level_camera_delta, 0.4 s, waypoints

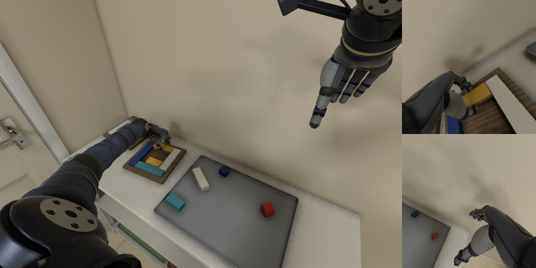R 232 189 311, 0 100 0, 60 0 80, 96, tips 15 -12 123, 21 106 124, 4 106 125, -13 107 122, -28 104 102. L -189 658 703, 1 100 2, -42 2 -91, 31, tips 16 -23 124, 24 -69 126, 6 -70 125, -10 -43 56, -22 -42 51. Base. Camera 1492, 0 64 77, 100 0 0

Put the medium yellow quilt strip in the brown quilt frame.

R500500500 L501501503500500500486t500499500i500500500m500500500r500501500l500500500
